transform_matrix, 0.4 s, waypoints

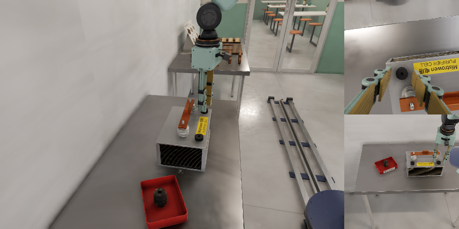R 837 72 162, 0 0 -100, 26 97 0, 51. Camera 771 916 599, 21 -84 -51, -97 -22 -3
matrix: -0.967 0.255 -0.004 0.837 0.255 0.967 0.002 0.072 0.004 0.001 -1.000 0.162; gripper: 0.051

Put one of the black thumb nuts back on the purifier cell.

matrix: -0.967 0.256 0.000 0.837 0.256 0.967 0.002 0.073 0.001 0.002 -1.000 0.141
